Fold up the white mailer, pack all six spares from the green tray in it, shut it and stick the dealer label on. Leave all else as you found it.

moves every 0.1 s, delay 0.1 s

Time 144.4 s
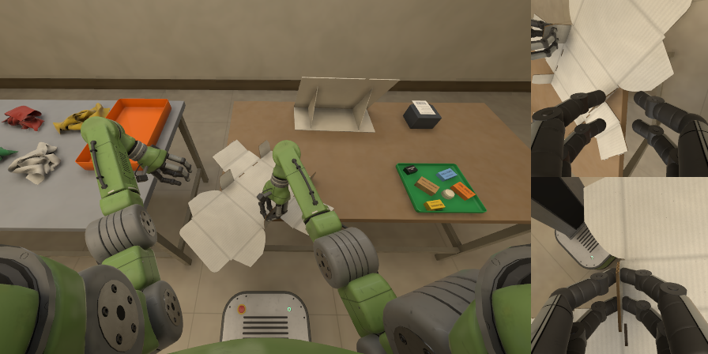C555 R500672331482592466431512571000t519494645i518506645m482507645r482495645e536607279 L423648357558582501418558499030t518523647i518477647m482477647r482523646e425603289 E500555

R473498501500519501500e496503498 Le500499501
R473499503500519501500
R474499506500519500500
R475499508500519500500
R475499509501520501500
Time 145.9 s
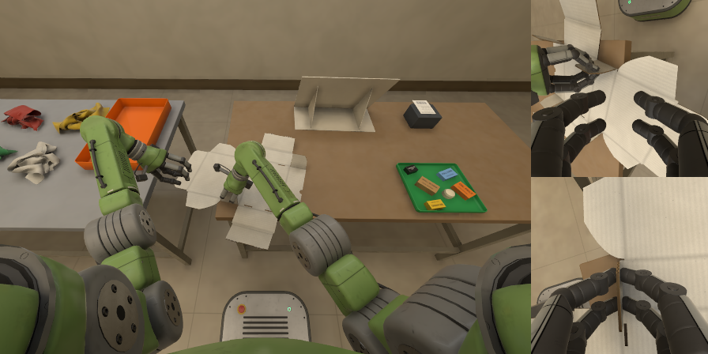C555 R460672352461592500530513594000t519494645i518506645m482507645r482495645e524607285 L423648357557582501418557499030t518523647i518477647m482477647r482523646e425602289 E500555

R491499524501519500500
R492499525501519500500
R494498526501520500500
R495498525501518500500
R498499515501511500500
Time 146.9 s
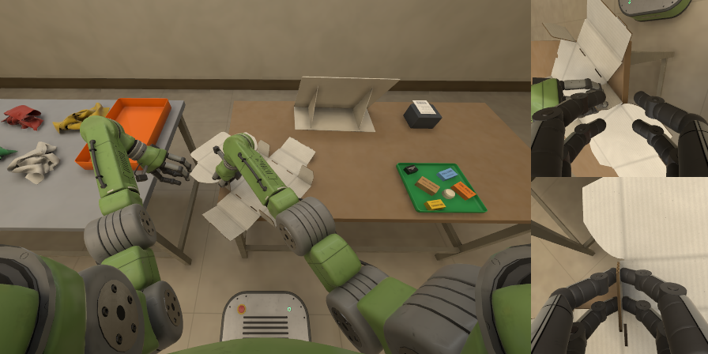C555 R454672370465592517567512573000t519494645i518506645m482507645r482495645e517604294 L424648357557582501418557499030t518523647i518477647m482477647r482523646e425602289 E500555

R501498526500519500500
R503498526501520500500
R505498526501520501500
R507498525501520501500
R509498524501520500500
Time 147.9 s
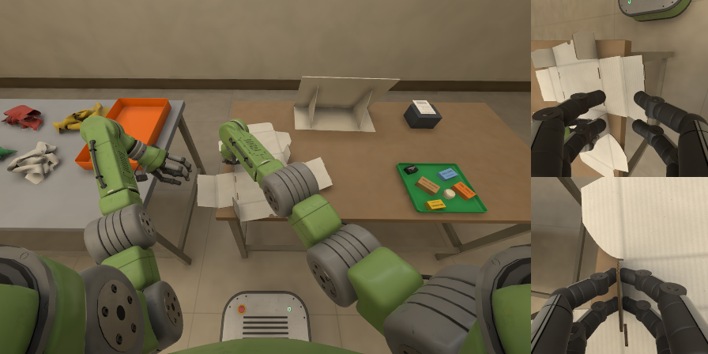C555 R462672398484592536599512511000t519494645i518506645m482507645r482495645e510594310 L424648357557582501418557499030t518523647i518477647m482477647r482523646e425602288 E500555

R510499511500511500500
hold
R502498498501501500500
hold
hold
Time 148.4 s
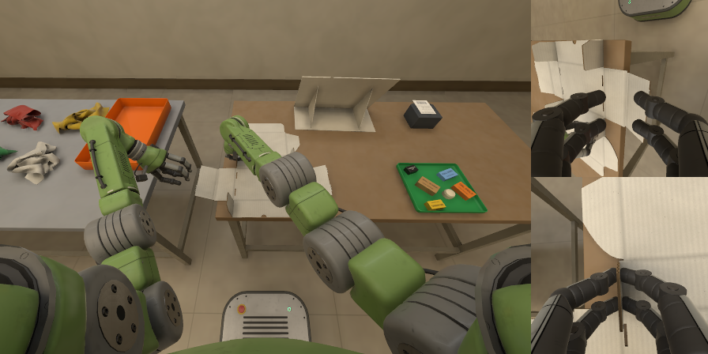C555 R465672402489592538599513498000t519494645i518506645m482507645r482495645e508591314 L424648357558582501418558499030t518523647i518477647m482477647r482523646e425602288 E500555

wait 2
Rt500516492i500476486m500478489r500521489
Rt500499500i500499500m500499500r500501500
Ri500501500m500501500r500499500
Rt500499500i500501500m500501500r500499500
Rt500499499i500501499m500501499r500499499
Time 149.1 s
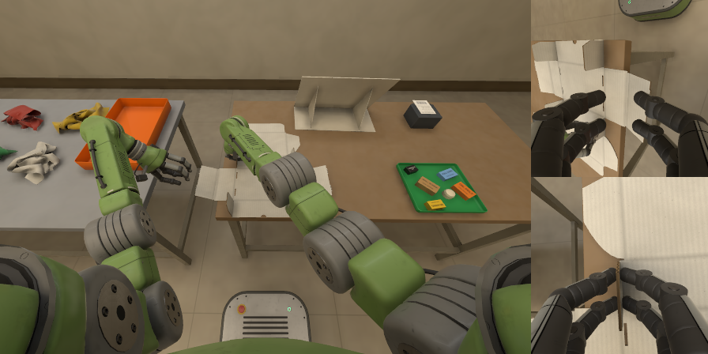C555 R465672402489592538599513498000t519492646i518508646m482509647r482493646e508591314 L424648357558582501418558499030t518523647i518477647m482477647r482523646e425602288 E500555

Rt500498499i500502499m500502499r500498499
Rt500495500i500506500m500505500r500494500
R502499498t500494501r500493501
Rt500496501
hold
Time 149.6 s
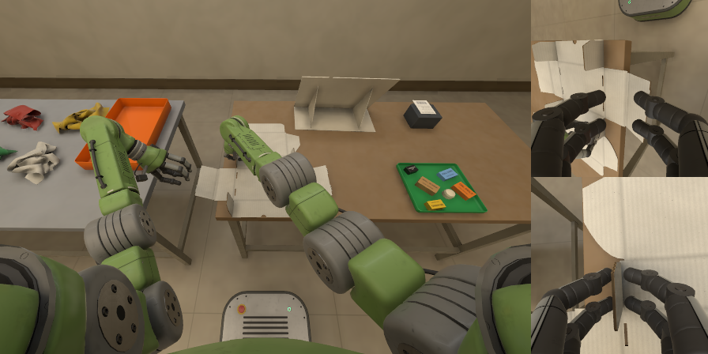C555 R465672402489592538599513498011t519486646i518513646m482514646r482487646e508591314 L424648357558582501418558499030t518523647i518477647m482477647r482523646e425602288 E500555

R502492496t500494500i500506500m500506500r500493500e501504497
R503480491500499500500t500492500i500509500m500508500r500491500
R504471487500498500500e508516483
R505468485e509521483
R504475488500499500500e505514490
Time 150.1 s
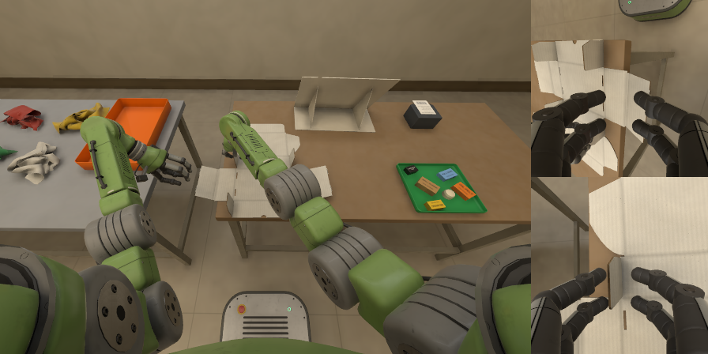C555 R466664399489592538599513499028t519478646i518522646m482522646r482478646e511595309 L424648357558582501418558499030t518523647i518477647m482477647r482523646e425602288 E500555

R502487494e501503498
Re499499502
hold
hold
R505497494501486497500 L507499494500500502500t500501500i500499500m500499500r500501500
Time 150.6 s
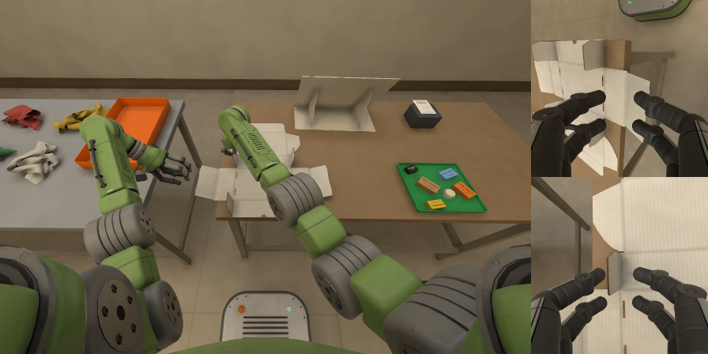C555 R466659397489592538599512500030t519477646i518523646m482523646r482477646e512599306 L424648357558582501418558499030t518523647i518477647m482477647r482523646e425602288 E500555

R510496490502471495500 L512499489500500504500
R513496489502466494500 L515498487500500505500
R512496490502466494500 L516498488500500505500t500501500
R511496491503466494500 L515500489500500505500
R510497492503467494500 L513501489500500505500
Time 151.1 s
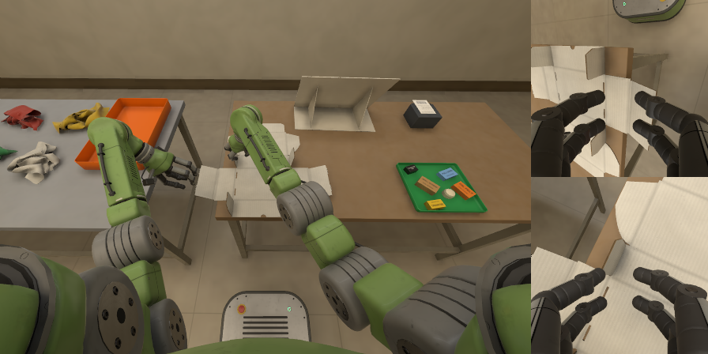C555 R470657393479592532586502550030t519477646i518523646m482523646r482477646e517603304 L429648352551586501414551499032t518524647i518476647m482476647r482524647e430604283 E500555

R510497491504467495500e510509499 L514501490500501505500e506501494
R511496490506467496500e506506500 L516501492499501506500e511504492
R511497490506466496500 L517502492499500506500
R511496490507466497500 L517502492500500506500
R511497490507466497500 L517503492500500506500
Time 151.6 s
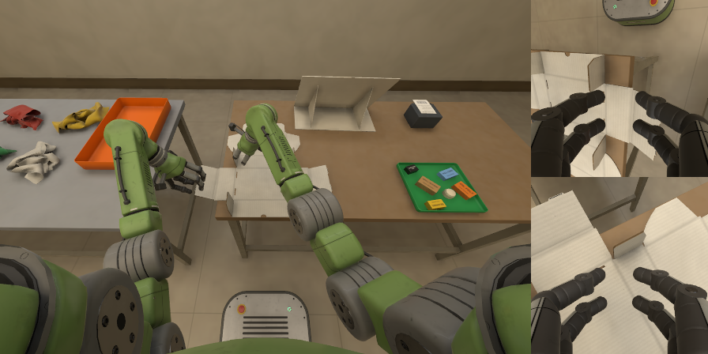C555 R475655388469592525540488591030t519477646i518523646m482523646r482477646e524606301 L437649348541591500409541499033t518525647i518476647m482476647r482524647e436606276 E500555

R511497491507467497500 L517502493500500506500
R510496491508467498500 L517503495500500507500
R511497490509467499500 L517505496500500508500
R511497490510468500500 L517505497500500508500
R511496491510468500500 L517504497500500507500
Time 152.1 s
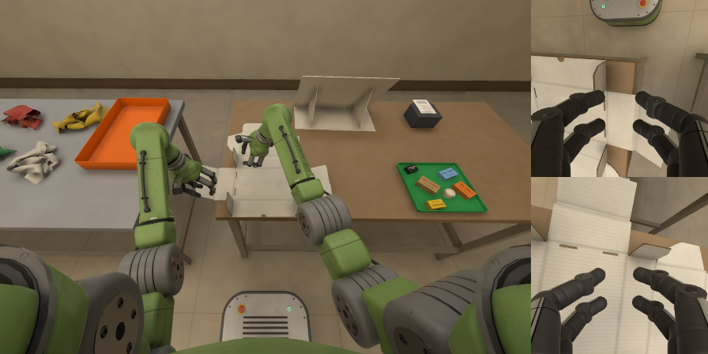C555 R481654383459590517479472594030t519477646i518523646m482523646r482477646e529609299 L445651345529596501404529499033t518525647i518476647m482476647r482524647e442609271 E500555

R510497491510467500500 L517504497500501507500
R510497491511467500500 L517505498500500508500
R510497490512468501500 L517506498500500508500
R511497490513469502500 L517505498500500508500
R511497490514469503500 L517504498500500508500
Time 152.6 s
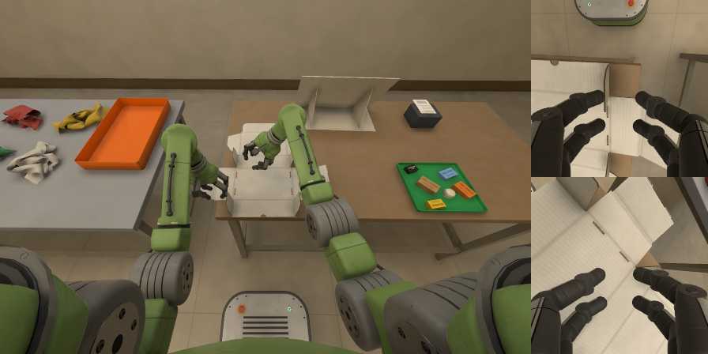C555 R485652378450586509432455558030t519477646i518523646m482523646r482477646e534612299 L454654344514599500401514499033t518525647i518476647m482476647r482524647e446612270 E500555

R510496490514469503500 L517505498500500507500
R510497491514469503500 L517506498500500507500
R509497492513471503500 L515505498500500507500
R506498495508482502500 L509502498500500505500
hold
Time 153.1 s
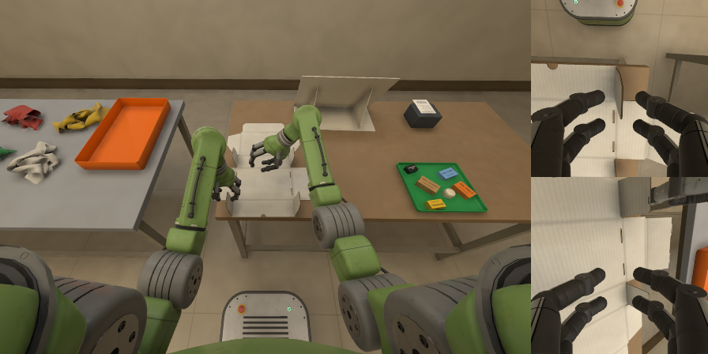C555 R490651374443582501418443502030t519477646i518523646m482523646r482477646e538614298 L462657344500600500400500499033t518525647i518476647m482476647r482524647e450613270 E500555

R500499498500499500500
R499499498 L500500499
R499503499
R500522499e500500501 Le500507502
R500541499 L500499499
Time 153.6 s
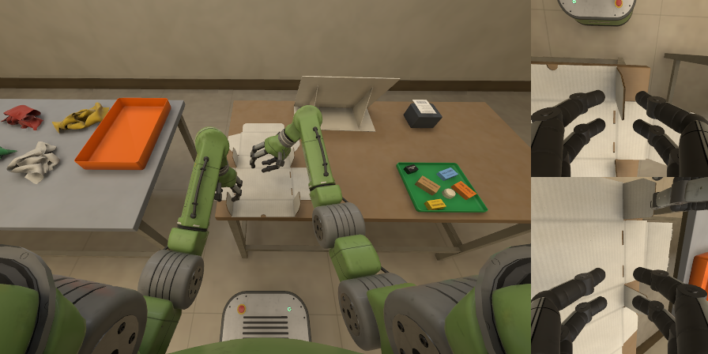C555 R490652374442582500418442499030t519477646i518523646m482523646r482477646e538615298 L462657344500600500400500499033t518525647i518476647m482476647r482524647e451613270 E500555

R500551499
R500550499
R500541499
R501531499
R501525499
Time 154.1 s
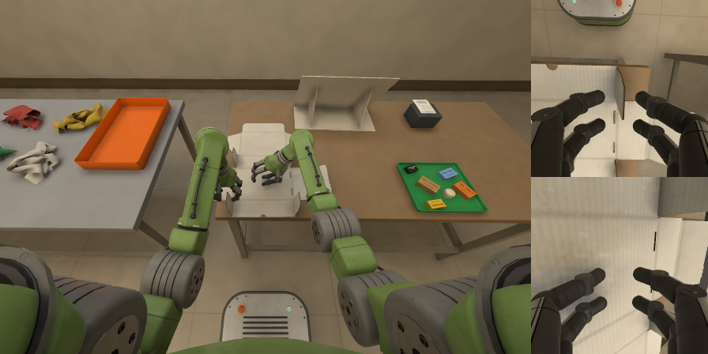C555 R490676373442582499418442499030t519477646i518523646m482523646r482477646e538620297 L462657344500600500400500499033t518525647i518476647m482476647r482524647e451615270 E500555

R500521498 L500501499
R499517497t500495502r500496502 L499510499
R498515497t499490504r500491504 L498520501
Rt499487505r500489504 L498525502
Rt499485505r500486505 L498523502
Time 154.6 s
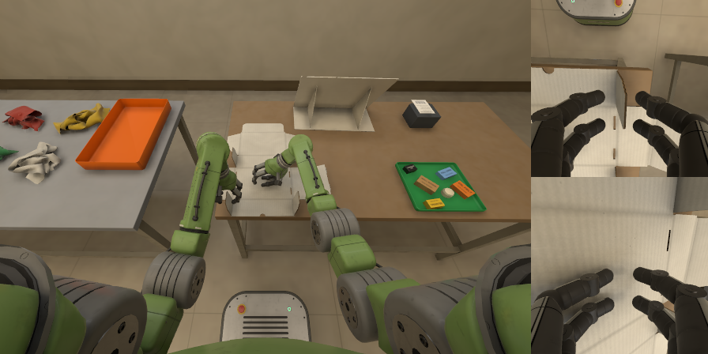C555 R491681376443582501418443499021t519486643i518523646m482523646r482486643e538622300 L461662345500600500400500499033t518525647i518476647m482476647r482524647e450618272 E500555

Rt499483506r500484505 L499514502
Rt499481506r500483505
Rt499479506r500481506 L499501501
Rt499478506r500480506 Lt500497500i500503500m500503500r500497500
Rt499476506r500479506 Lt500495500i500505500m500505500r500495500
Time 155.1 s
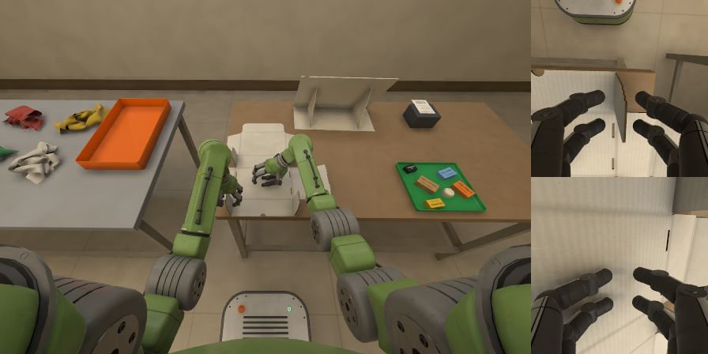C555 R491680376443582501418443499022t519485643i518523646m482523646r482485644e538622300 L461668345500600500400500499033t518525647i518476647m482476647r482524647e450621271 E500555

Rt498475506r500477505 Lt500495500
Rt498474506r500477505 Lt500495500i500505500m500505500r500495500
Rt498474506r500476505 Lt500495500i500505500m500505500r500495500
Rt498473506r500475505 Lt500495500i500505500m500505500r500495500
Rt498472505 Lt500495500i500505500m500505500r500495500
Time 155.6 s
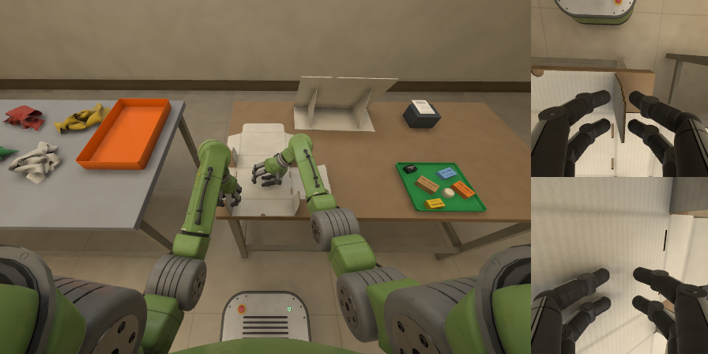C555 R490679376443582501418443499025t519482645i518523646m482523646r482481646e538621300 L461668345500600500400500499018t518517647i518483647m482483647r482517647e450621271 E500555

Rr500474504 Lt500495500i500505500m500505500r500495500
Rr500474504 Lt500495500i500505500m500505500r500495500
Lt500495500i500505500m500505500r500495500
Rt498473504r500473503 Lt500495500i500505500m500505500r500495500
Lt500495500i500505500m500505500r500495500
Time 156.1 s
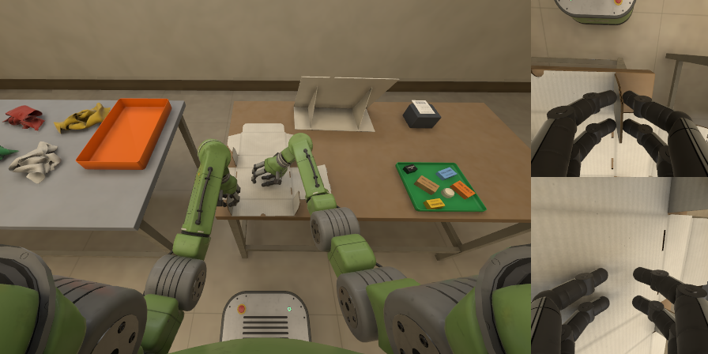C555 R490679376443582501418443499027t519480645i518523646m482523646r482480646e538621301 L461668345500600500400500499004t518509647i518490647m482490647r482511647e450621271 E500555

Rr500472503 L501500504500500500500t500495500i500505500m500505500r500495500
L504495513501500500500t500494497i500509496m500509496r500492496
Rt497474504 L506490523503500500500t500482490i500526485m500526485r500475486
Rr500472503 L505489530504500500500t500472481i500539471m500539470r500462471
L503491533504500500500t500470479i500542467m500542466r500459467
